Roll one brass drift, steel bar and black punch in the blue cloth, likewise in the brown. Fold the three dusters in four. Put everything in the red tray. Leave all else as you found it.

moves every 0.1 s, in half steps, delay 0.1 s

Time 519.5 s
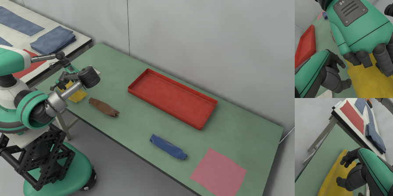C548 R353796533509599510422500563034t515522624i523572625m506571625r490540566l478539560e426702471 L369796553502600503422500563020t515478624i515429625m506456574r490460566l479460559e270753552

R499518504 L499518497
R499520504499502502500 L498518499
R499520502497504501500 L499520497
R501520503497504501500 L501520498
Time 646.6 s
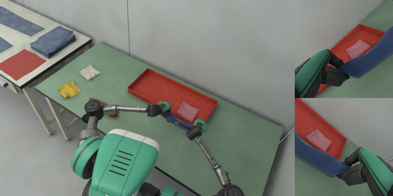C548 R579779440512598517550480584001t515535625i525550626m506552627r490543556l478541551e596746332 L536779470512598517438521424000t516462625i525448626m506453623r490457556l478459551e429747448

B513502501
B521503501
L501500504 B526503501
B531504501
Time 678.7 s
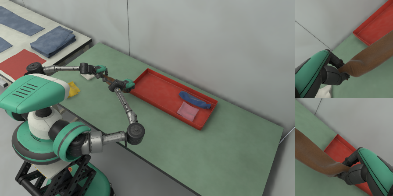C548 R472776517512598516551480583000t516535625i525551626m506550626r490543556l478542551e489746411 L428776548512598516437520425000t516461625i525447626m507451625r490457556l478458551e322746527

hold
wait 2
B501499500
hold
B501498500
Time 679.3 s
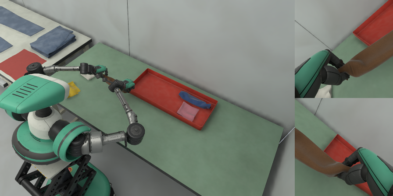C548 R472776518512598516551480583000t516535625i525551626m506550626r490543556l478542551e489746411 L428776549512598516438520425000t516461625i525447626m507451625r490457556l478458551e322746527

hold
B501498500
B502498500
B503497500
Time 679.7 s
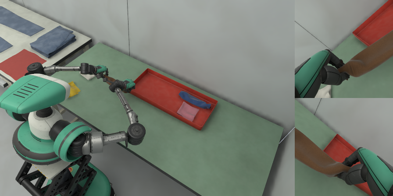C548 R473776517512598516551480583000t516535625i525551626m506550626r490543556l478542551e489746411 L429776548512598516438520425000t516461625i525447626m507451625r490457556l478458551e323746527

B502497500
B502496500
B502496501
B503496501
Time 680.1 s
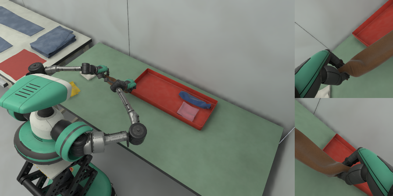C548 R474776517512598516551480583000t516535625i525551626m506550626r490543556l478542551e491746411 L431776548512598516438520425000t516461625i525447626m506451625r490457556l478458551e324746527

B503496500
B503496500
B503496500
B503496500
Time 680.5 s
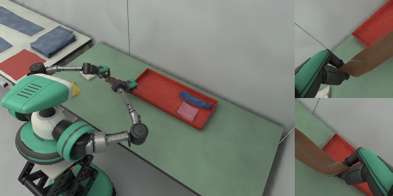C548 R476776518512598516551480584000t516535625i525551626m506550626r490543556l478542551e493746411 L433776549512598516438520424000t516461625i525447626m506451625r490457556l478458551e326746527

B503495500
B503495501
B504495501
B504495500
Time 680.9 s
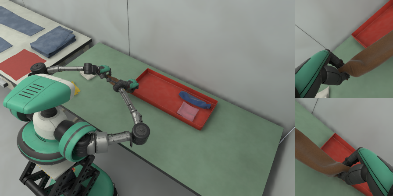C548 R478776518512598516551480584000t516535625i525551626m506550626r490543556l478542551e495746411 L435776548512598516438520424000t516461625i525447626m506451625r490457556l478458551e328746527

B504495500
B503496500
B503496500
B503496500
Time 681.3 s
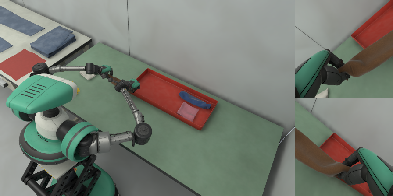C548 R481776518512598516551480584000t516535625i525551626m506550626r490543556l478542551e498746411 L437776549512598516438520424000t516461625i525447626m506451625r490457556l478458551e331746527

B503495501
B503495501
B503496500
B503496500
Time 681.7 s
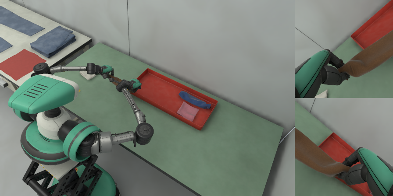C548 R483776518512598516551480584000t516535625i525551626m506550626r490543556l478542551e500746411 L439776549512598516438520424000t516461625i525447626m506451625r490457556l478458551e333746527

B503496500
B502496500
B502497500
B502497500
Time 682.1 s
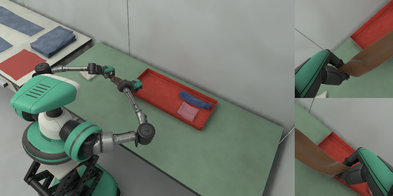C548 R485776518512598516551480584000t516535625i525551626m506550626r490543556l478542551e502746411 L441776549512598516438520424000t516461625i525447626m506451625r490457556l478458551e335746527

hold
B502498500
hold
B501498501
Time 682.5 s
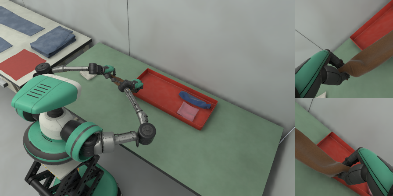C548 R486776518512598516551480584000t516535625i525551626m506550626r490543556l478542551e503746411 L442776549512598516438520424000t516461625i525447626m506451625r490457556l478458551e336746527

hold
B501499500
hold
hold
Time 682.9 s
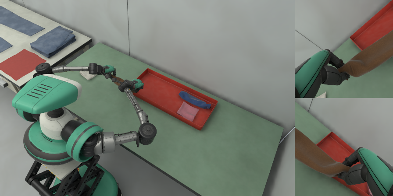C548 R486776518512598517551480584000t516535625i525551626m506550626r490543556l478542551e504746411 L443776549512598516438520424000t516461625i525447626m506451625r490457556l478458551e336746527

hold
B500499500
hold
B501498500
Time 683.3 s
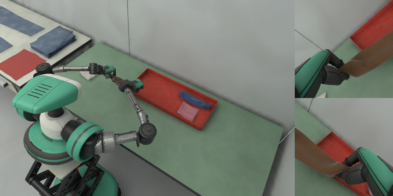C548 R486776518512598516551480584000t516535625i525551626m506550626r490543556l478542551e504746411 L443776549512598516438520424000t516461625i525447626m506451625r490457556l478458551e337746527

hold
B502498500
B502498500
B502497501
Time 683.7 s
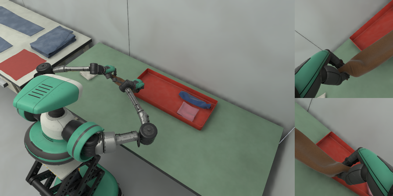C548 R487776518512598516551480584000t516535625i525551626m506550626r490543556l478542551e505746411 L444776549512598516438520424000t516461625i525447626m506451625r490457556l478458551e337746527

B502497501
B502496500
B503496500
B503496500
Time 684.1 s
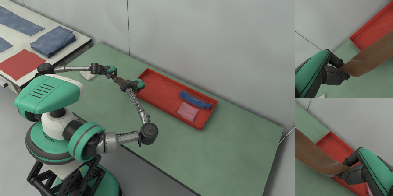C548 R489776518512598516551480584000t516535625i525551626m506550626r490543556l478542551e506746411 L445776549512598516438520424000t516461625i525447626m506451625r490457556l478458551e339746527

B503496500
B503496500
B503496501
B503496501
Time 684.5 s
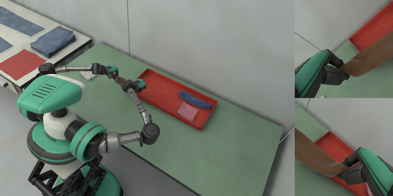C548 R491776518512598516551480584000t516535625i525551626m506550626r490543556l478542551e508746411 L447776549512598516438520424000t516461625i525447626m506451625r490457556l478458551e341746527

B503495500
B503495500
B503495500
B503496500
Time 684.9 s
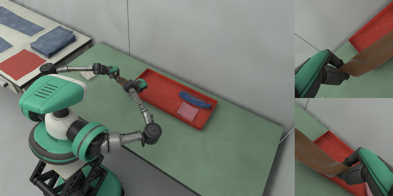C548 R493776518512598516551480584000t516535625i525551626m506550626r490543556l478542551e511746411 L449776549511598516438520424000t516461625i525447626m506451625r490457556l478458551e343746527

B504496500
B504495500
B503495501
B503495501
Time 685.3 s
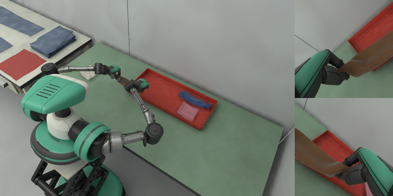C548 R495776518512598516551480584000t516535625i525551626m506550626r490543556l478542551e513746412 L452776549512598516438520424000t516461625i525447626m506451625r490457556l478458551e345746527

B503496500
B503496500
B503496500
B503496500
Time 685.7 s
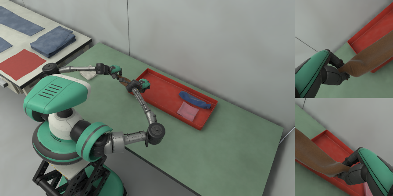C548 R497776518512598516550480584000t516535625i525551626m506550626r490543556l478542551e515746412 L453776549511598516438520424000t516461625i525447626m506451625r490457556l478458551e347746527

B503496500
B502497500
B502497501
B502497500
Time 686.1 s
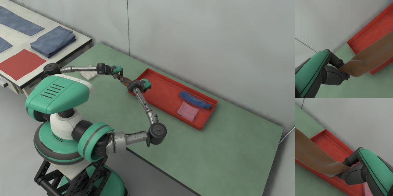C548 R499776518512598516550480584000t516535625i525551626m506550626r490543556l478542551e517746412 L455776549511598516438520424000t516461625i525447626m506451625r490457556l478458551e349746527

B502497500
B502498500
B501498500
hold
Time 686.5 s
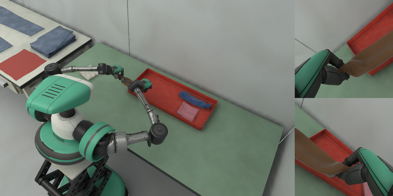C548 R500776519512598517550480584000t516535625i525551626m506550626r490543556l478542551e518746412 L457776549511598516438520424000t516461625i525447626m506451625r490457556l478458551e350746527

B501499500
hold
B501499500
hold
